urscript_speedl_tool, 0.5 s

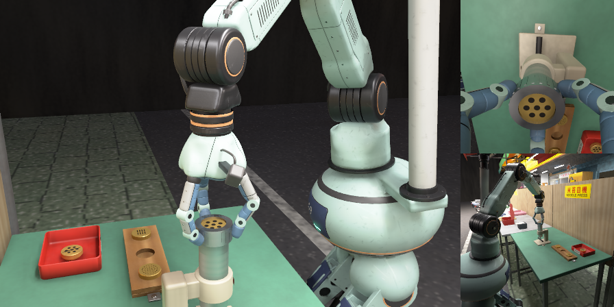R -22 292 553, 1 100 1, -99 1 16, 51, tips 0 -34 147, 29 16 147, -29 17 147. Base. Camera 498, 0 30 95, 100 -1 0

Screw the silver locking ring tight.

speedl(in_tool([0.000, 0.001, 0.001, -0.01, 0.00, 1.52]), a=5)
rq_move(192)
set_thumb([0.000, 0.003, -0.001])
set_index([-0.005, -0.002, -0.003])
set_middle([0.005, -0.003, -0.004])
set_base([0.000, 0.000, 0.000])
